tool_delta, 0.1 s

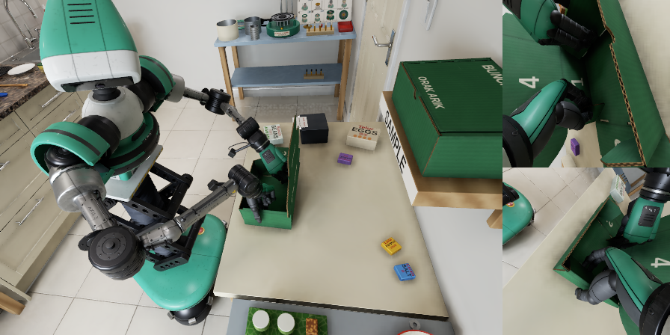R -52 732 557, 12 96 -27, 21 24 95, 46, tips 15 17 124, 24 81 125, 6 76 125, -10 40 66, -22 39 60. L 38 736 722, 49 84 24, -28 -11 95, 0, tips 15 -38 123, 23 -52 125, 6 -49 125, -10 -43 56, -22 -42 51. Base. Camera 784, -8 69 72, 99 11 0

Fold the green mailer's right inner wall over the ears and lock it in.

R502500509502500495498t500504500i500500500m500504500l500500500 L503500505499501500500t507470485i497513494m498515490r500500500l501500500 B500500500
